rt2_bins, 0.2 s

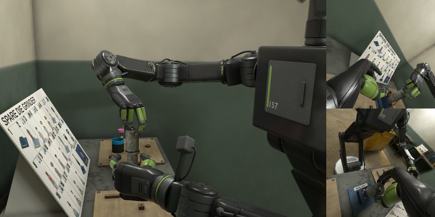R 436 -267 159, -1 0 -100, -49 87 1, 32, tips 15 23 124, 24 70 126, 7 71 125, -10 40 61, -21 40 56. L 499 -25 162, -18 -98 0, -98 18 0, 25, tips 15 -19 124, 15 -74 125, 7 -43 74, -10 -40 66, -21 -39 59. Base. Camera 651 616 415, -33 -92 -20, -94 33 2

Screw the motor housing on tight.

0 128 128 128 128 127 115 208 128 129 127 128 128 128 127 128 128 128 128 127 128 128 127 128 128 128 128 128 128 190 128 128 128 128 128 128 128 128 128 128 128 128 128 128 128 128 128 128
